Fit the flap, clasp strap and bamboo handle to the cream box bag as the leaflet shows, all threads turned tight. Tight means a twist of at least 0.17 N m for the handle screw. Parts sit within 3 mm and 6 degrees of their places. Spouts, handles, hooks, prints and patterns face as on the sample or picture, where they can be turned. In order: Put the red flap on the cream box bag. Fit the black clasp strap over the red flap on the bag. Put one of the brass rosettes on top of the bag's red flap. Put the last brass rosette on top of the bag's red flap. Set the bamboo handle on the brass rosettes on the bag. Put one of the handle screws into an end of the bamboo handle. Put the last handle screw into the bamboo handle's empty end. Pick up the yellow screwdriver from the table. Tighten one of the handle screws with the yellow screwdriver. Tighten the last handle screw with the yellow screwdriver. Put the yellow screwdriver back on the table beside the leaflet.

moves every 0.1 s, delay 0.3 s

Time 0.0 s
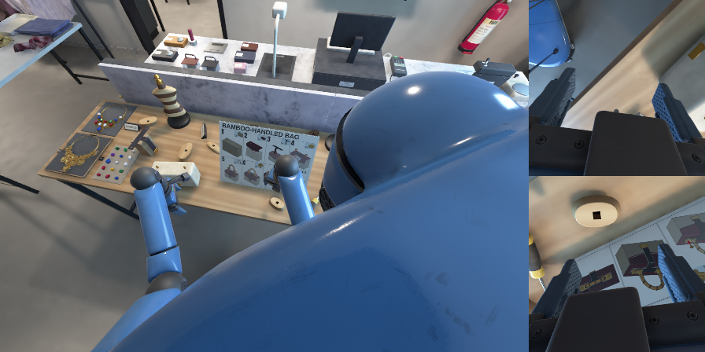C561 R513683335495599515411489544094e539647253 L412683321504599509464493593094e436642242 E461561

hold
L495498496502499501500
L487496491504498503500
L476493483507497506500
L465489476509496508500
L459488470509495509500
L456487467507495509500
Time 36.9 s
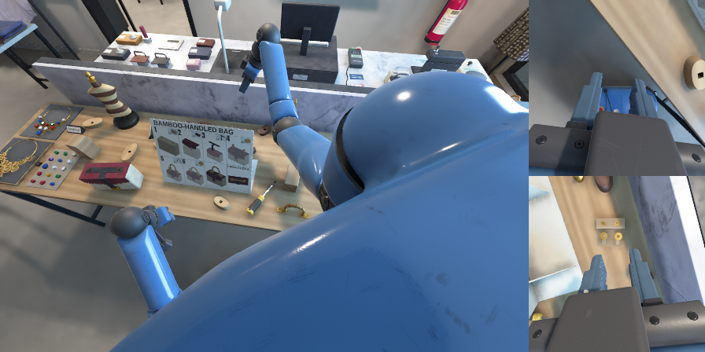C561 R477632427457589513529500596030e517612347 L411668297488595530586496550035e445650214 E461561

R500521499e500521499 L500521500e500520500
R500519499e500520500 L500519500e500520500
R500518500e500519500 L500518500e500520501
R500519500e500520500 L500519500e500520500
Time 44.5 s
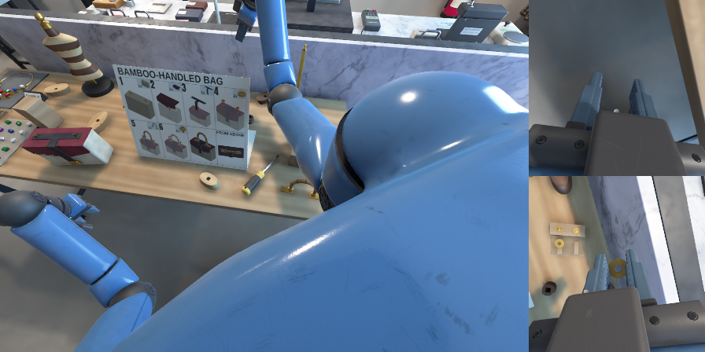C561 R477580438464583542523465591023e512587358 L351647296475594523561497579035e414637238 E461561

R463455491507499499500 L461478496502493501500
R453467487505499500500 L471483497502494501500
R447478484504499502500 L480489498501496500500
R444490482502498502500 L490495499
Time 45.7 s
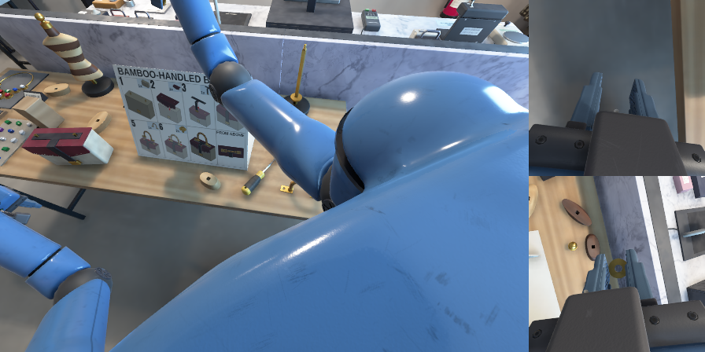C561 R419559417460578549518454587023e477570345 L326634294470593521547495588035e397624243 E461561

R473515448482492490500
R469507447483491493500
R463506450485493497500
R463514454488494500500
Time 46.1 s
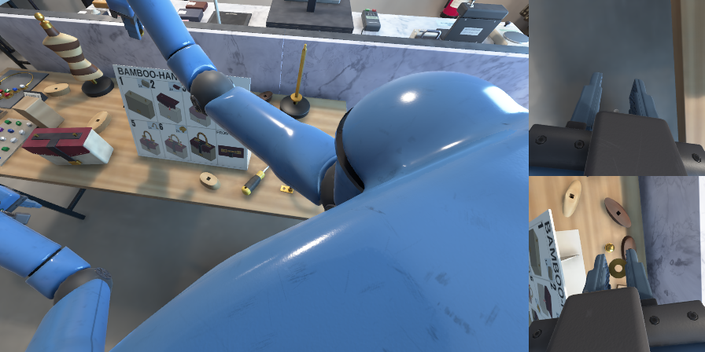C561 R404570399466590529505471596023e468567338 L326634294470593521547495588035e397624243 E461561

R467524455491495503500
R475535457493495504500
R482540458494496504500
R489544460495497505500
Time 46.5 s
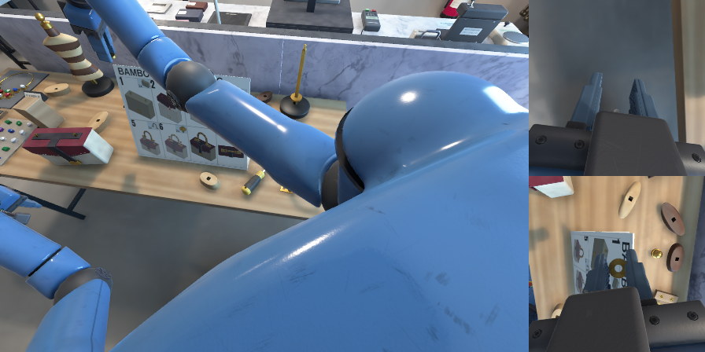C561 R387578375465593507495490599023e462564331 L326634294470593521547495588035e397624243 E461561

R495545461496497505500
R499544464496497504500
R501541469496497504500
R501531477
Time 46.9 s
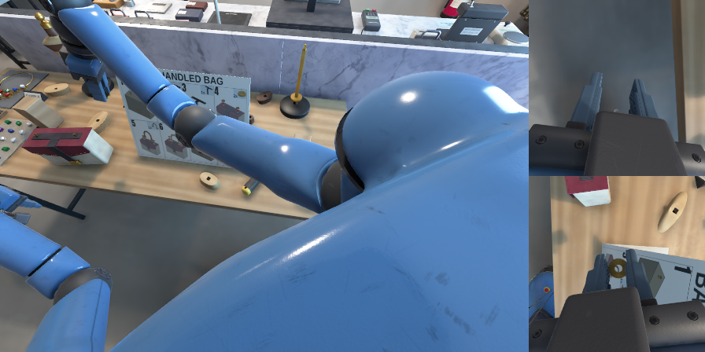C561 R383595360459591500491496599023e461587323 L326634294470593521547495588035e397624243 E461561

R501520485498499502500
R501509493499499501500
hold
hold
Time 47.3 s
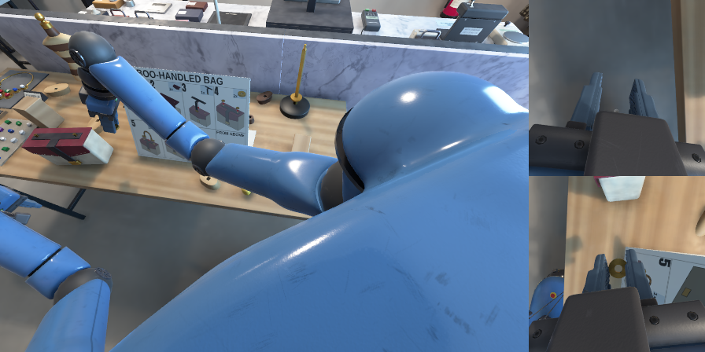C561 R383609349455589495488500599023e465602317 L326634294470593521547495588035e397624243 E461561

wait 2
B502503499
B507510494
B514520488
B521529483
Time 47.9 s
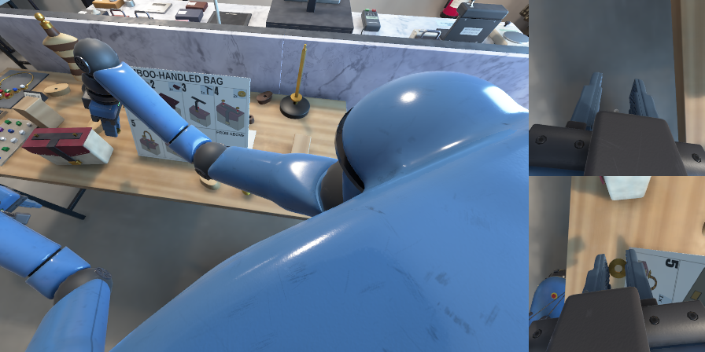C561 R383610349455589494487500599023e465602317 L326634294470593521547495588035e397624243 E461561

B525535480
B527537479
B525535480
B521530482
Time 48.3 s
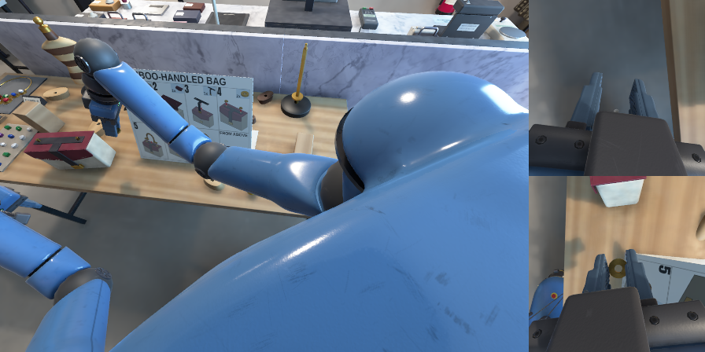C561 R383610349455589494487500599023e463603317 L325634294470593521547495588035e394624244 E461561

B516521486
B509512492
hold
hold
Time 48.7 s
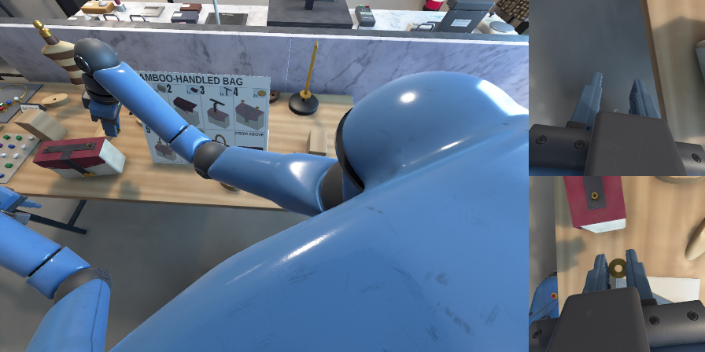C561 R383610349455589494487500599023e466602317 L326635294471593521547495588035e397624243 E461561

hold
hold
hold
hold
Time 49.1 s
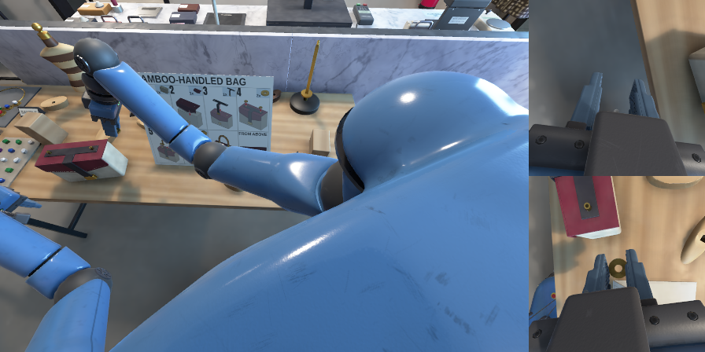C561 R383610349455589494487500599023e465602317 L326634294470593521547495588035e397624243 E461561

hold
hold
hold
hold
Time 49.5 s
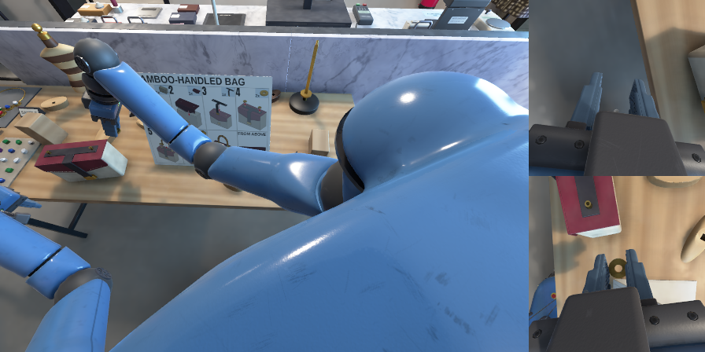C561 R383610349455589494487500599023e466602317 L326634294470593521547495588035e398624243 E461561

R493500497501500499500
R485499494
R476499489502500499500
R470499486
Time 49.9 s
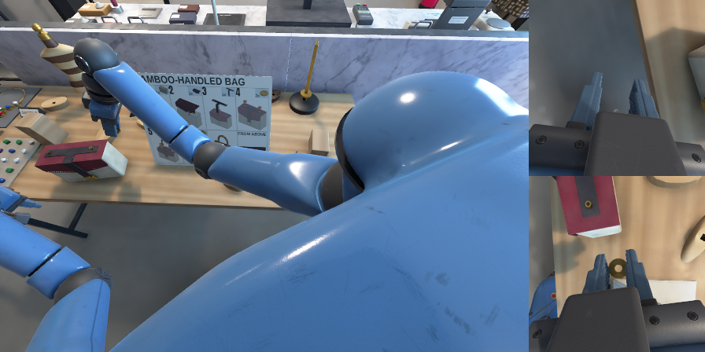C561 R383610349455589495487500599023e464602316 L326634294470593521547495588035e397624243 E461561

R468502485500500500500
R470504487
R477505490499500501500
R485503493499500502500
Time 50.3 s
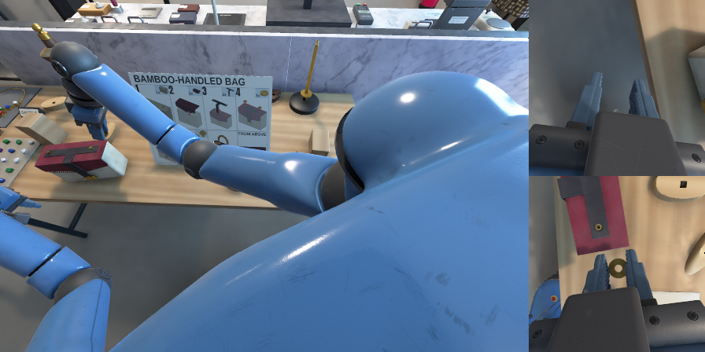C561 R371610344457590496487498599023e458594313 L326634294470593521547495588035e397624243 E461561

R493501496
hold
hold
hold
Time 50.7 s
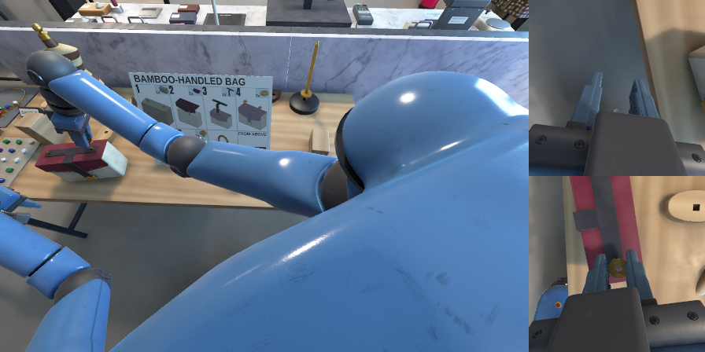C561 R362612340456589495487499599023e455590311 L326634294470593521547495588035e397624243 E461561

hold
R500506499500499499500
R499512497
R499511497
R500507499
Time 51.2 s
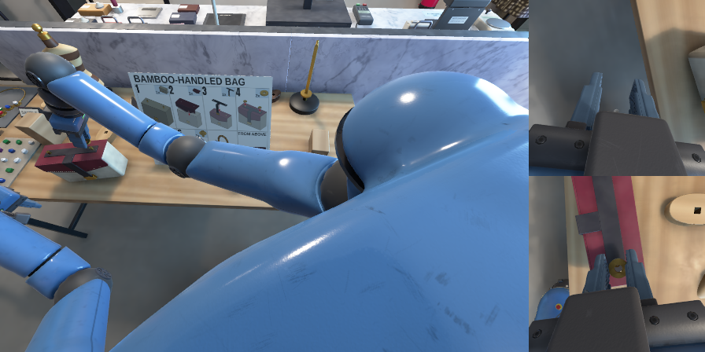C561 R362612340455589495487499599023e455590311 L326634294470593521547495588035e397624243 E461561

R500505500
R501505500
R501503500
hold
